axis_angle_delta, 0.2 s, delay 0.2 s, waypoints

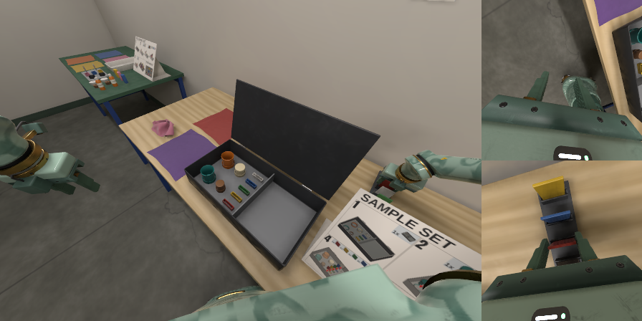R 365 -690 49, 21 -32 -93, -82 -57 1, 50. L 430 335 261, 17 -2 -99, -8 -100 0, 50. Base. Head -12 48. Camera 130 -16 611, 65 -14 -74, -21 -98 0

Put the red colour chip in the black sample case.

right position: 0.1 0.0 0.1; rotation: 0.06 0.51 0.86 0.6; gripper: 3.9
left position: 0.0 0.0 0.0; rotation: -0.79 0.60 0.10 0.2
base: 0.0 0.0 0.0
